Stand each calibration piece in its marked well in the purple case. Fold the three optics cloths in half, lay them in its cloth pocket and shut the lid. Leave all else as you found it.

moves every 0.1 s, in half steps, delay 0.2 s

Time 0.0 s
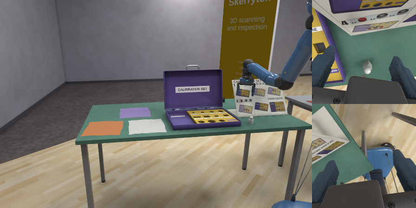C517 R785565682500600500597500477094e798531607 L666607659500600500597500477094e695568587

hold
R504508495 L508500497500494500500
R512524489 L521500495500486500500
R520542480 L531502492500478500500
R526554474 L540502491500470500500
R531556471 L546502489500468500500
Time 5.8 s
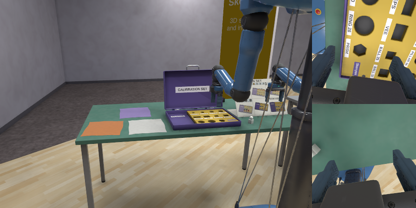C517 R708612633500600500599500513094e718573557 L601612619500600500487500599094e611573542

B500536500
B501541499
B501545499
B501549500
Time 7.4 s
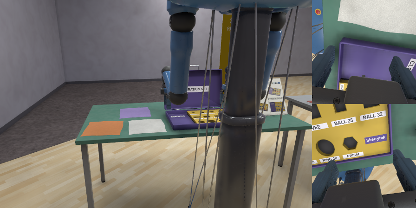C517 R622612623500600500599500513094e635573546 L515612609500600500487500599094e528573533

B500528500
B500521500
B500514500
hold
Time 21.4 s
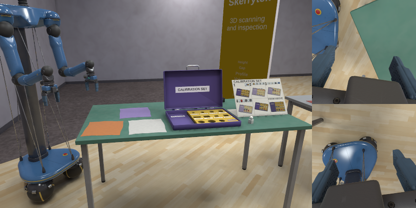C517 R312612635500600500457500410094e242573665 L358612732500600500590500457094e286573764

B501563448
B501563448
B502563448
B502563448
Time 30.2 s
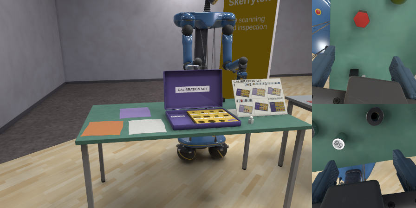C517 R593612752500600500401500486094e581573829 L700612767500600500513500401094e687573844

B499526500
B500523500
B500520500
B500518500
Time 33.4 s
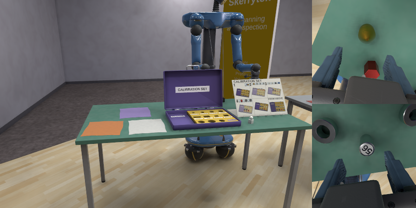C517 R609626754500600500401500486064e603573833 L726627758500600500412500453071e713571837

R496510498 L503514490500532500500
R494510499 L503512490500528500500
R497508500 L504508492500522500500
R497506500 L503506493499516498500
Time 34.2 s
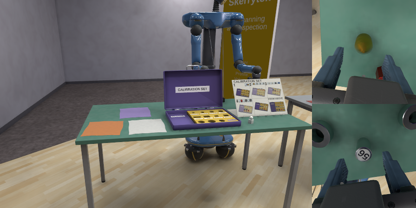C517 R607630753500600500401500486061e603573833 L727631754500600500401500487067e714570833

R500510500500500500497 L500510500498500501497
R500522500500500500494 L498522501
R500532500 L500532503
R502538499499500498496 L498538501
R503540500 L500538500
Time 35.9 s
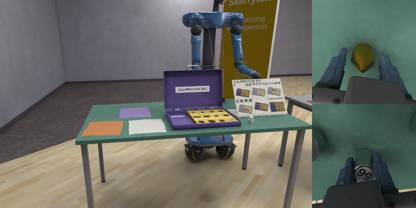C517 R608643753500600500401500486032e603573832 L727645754500600500401500487056e714569831

L500498500500500500460
L500498500500500500490
L500498500500500500490
L500498500500500500490
hold
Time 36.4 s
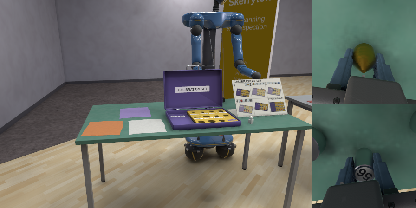C517 R608643753500600500401500486032e603573832 L727645755500600500401500487037e714569832

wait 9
R500484500 L500476500
R501466502 L501454502
R501448502 L497436507
R505438504 L494428516
R509434506498502501500 L491428529
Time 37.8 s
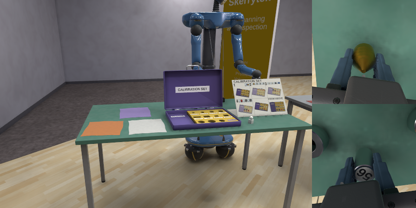C517 R608639753500600500401501486032e603573833 L727639755500600500401500487037e714570833

R515438507 L486436539
R521442509 L483444552
R524444510 L482450554
R520456508 L484462546
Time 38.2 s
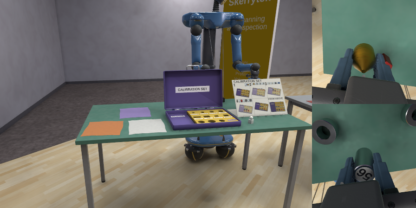C517 R611625754500600499401500487032e603573834 L724624762500600500401500487037e712571839

R513470505 L489474533
R507484503 L494486516
hold
hold
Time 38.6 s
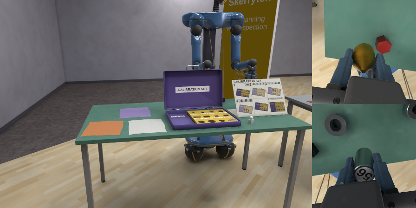C517 R614617756500600499401500487032e604573834 L722617770500600500401500487037e711573848

hold
hold
R500496503 B500499500
B500496500
L498496501 B500492500
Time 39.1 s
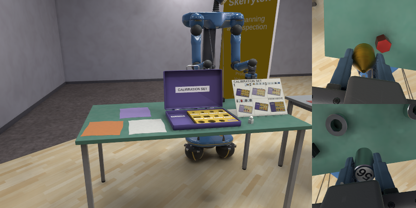C517 R615617755500600500401500487032e604573834 L722617770500600500401500487037e711573848

B500489500
B500486500
B500482500
B500479500
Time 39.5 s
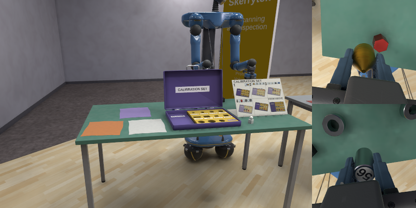C517 R612617755500600499401500487032e601573833 L719617770500600500401500487037e708573848

B501477500
B501474500
B500471500
B500468500
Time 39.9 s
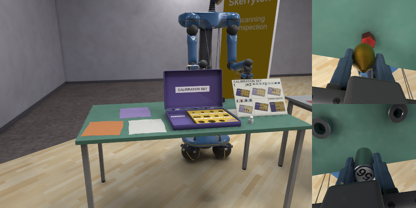C517 R603617754500600499401500487032e592573832 L710617769500600500401500487037e699573846

B500466499
B500463499
B501460500
B501457500
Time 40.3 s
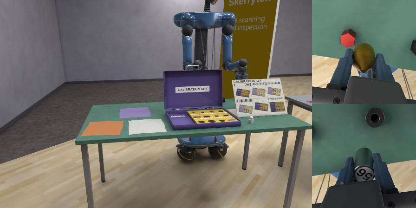C517 R589617752500600500401500487032e578573830 L696617766500600500401500487037e685573844

B501455500
B500453500
B500451500
B501449500
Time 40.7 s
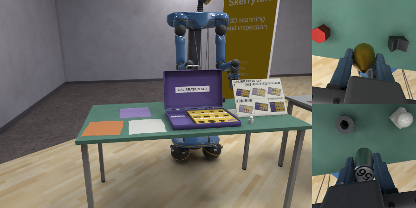C517 R570617749500600500401500487032e559573827 L677617764500600500401500487037e666573841

B501447500
B500445499
B500444499
B501442500
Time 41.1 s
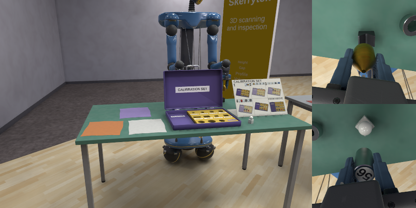C517 R547617746500600499401500487032e537573824 L654617760500600500401500487037e644573838

B501441500
B501439500
B501439500
B501438499
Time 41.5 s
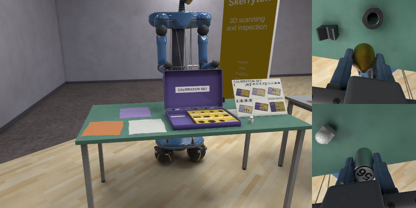C517 R522617742500600500401500488032e511573820 L629617757500600500401500487037e618573834

B501437499
B501436500
B500436500
B500435500
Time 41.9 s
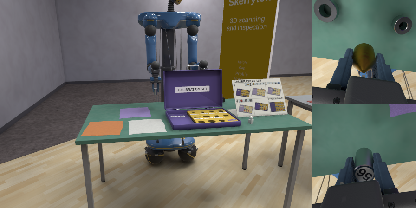C517 R494617738500600500401500488032e484573816 L601617752500600500401500487037e590573830

B501435500
B501436499
B501436499
B501436500
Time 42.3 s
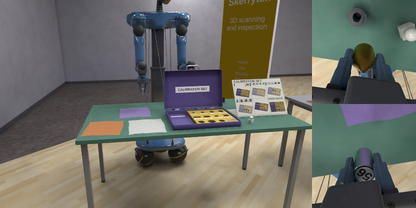C517 R465617734500600499401500488032e455573812 L572617748500600500401500487037e562573826

B501437500
B500438500
B500438500
B501439499
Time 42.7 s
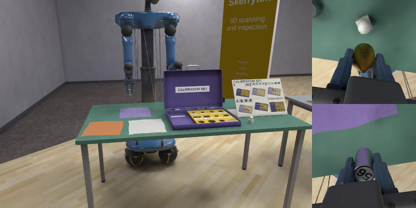C517 R437617730500600500401500488032e426573808 L544617744500600500401500487037e533573822

B501440499
B501442500
B501443500
B501445500
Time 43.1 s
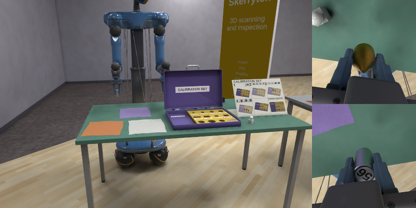C517 R409617726500600499401500488032e399573804 L516617740500600500401500487037e506573818

B500446500
B500448500
B500450499
B501452499
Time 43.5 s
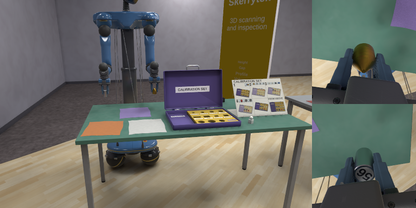C517 R385617722500600500401500488032e375573801 L492617736500600500401500487037e482573814

B501454500
B501457500
B500459500
B500461500
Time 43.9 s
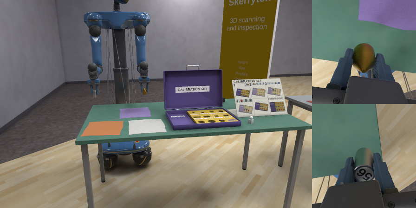C517 R363617720500600499401500488032e353573798 L470617733500600500401500488037e460573811

B500464500
B501467500
B501470500
B500473500
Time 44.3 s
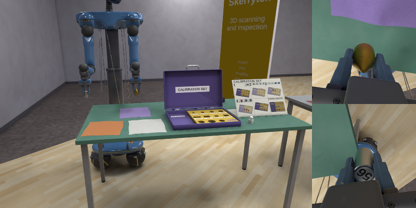C517 R345617717500600500401500488032e336573796 L453617731500600500401500488037e443573809

B500476500
B500478500
B500481499
B500485499
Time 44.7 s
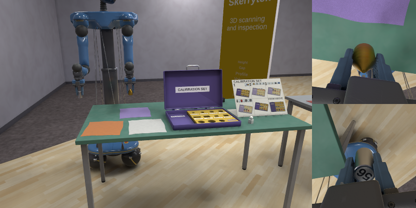C517 R333617715500600500401500488032e323573794 L440617729500600500401500488037e430573807

B500488500
B500491501
B500494500
hold
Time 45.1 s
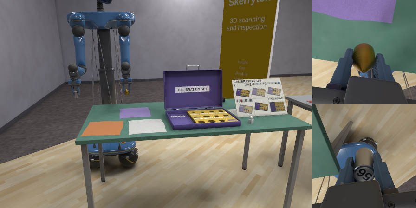C517 R326617715500600500401500488032e316573793 L433617728500600500401500488037e423573806

B500498501
B501496503
B501493506
B500489509
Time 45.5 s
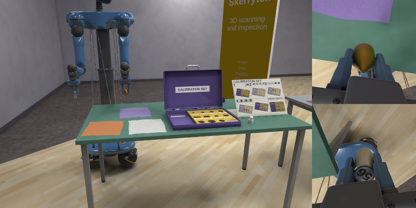C517 R325617714500600500401500488032e315573793 L432617728500600500401500488037e422573806

B500485512
B501482515
B501479518
B501476521
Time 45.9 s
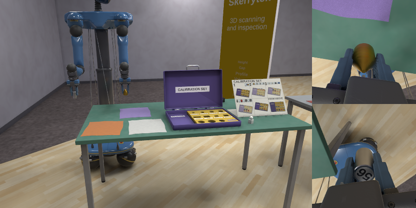C517 R323617712500600500401500485032e311573790 L430617729500600500401500485037e418573807

B502472523
B502469526
B502466528
B502464531
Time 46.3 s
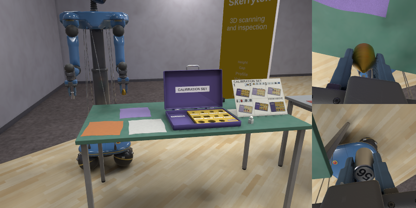C517 R321617708500600499402500479032e303573785 L426617732500600500402500479037e409573808

B503461533
B503458535
B503455538
B503453540
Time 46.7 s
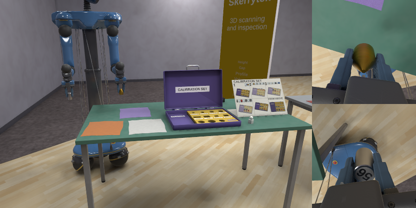C517 R317617701500600499405500470032e292573776 L419617735500600500405500470037e395573809

B504450542
B504448544
B504446545
B504445546
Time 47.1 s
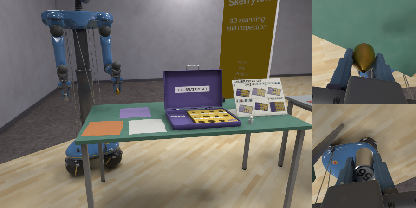C517 R313617692500600499409500459032e279573763 L411617737500600500409500458037e377573808

B505443548
B505441550
B505439551
B505439552
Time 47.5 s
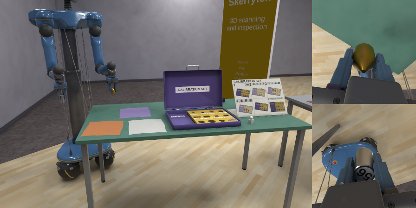C517 R309617680500600499416500446032e266573746 L400617739500600500416500445037e356573805

B505438553
B506437553
B506436554
B505436554
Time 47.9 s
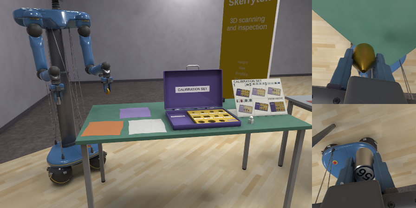C517 R308617667500600500426500433032e255573725 L387617740500600500426500433037e334573797

B505435554
B506435555
B506436555
B505436554
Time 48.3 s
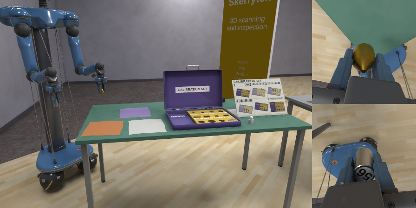C517 R309617652500600500438500421032e246573701 L375617738500600500439500421037e313573786

B505436553
B506437553
B506438553
B505439552
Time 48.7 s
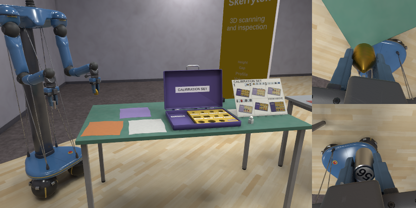C517 R312617639500600500452500412032e242573676 L363617734500600500453500412037e293573771

B504440551
B504441549
B505443547
B505445547
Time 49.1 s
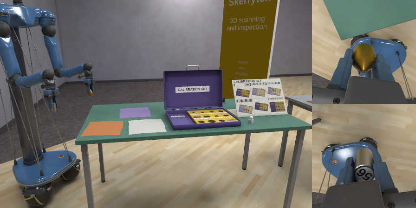C517 R317617626500600500467500406032e243573651 L352617729500600500468500405037e277573754

B504447546
B503449543
B504451541
B504453539
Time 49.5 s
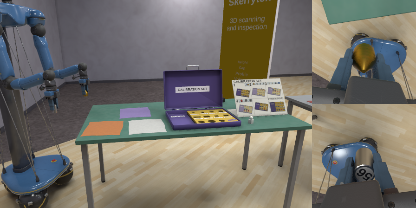C517 R324617616500600500481500402032e246573630 L343617722500600500482500402037e266573736

B503455538
B502458535
B502461533
B502464530
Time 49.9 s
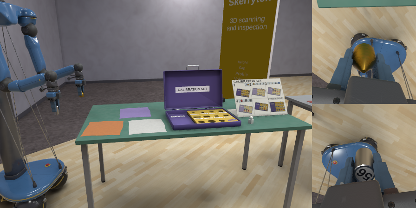C517 R330617608500600500494500400032e252573612 L336617715500600500494500400037e258573720

B502467528
B502470526
B502473523
B501476520
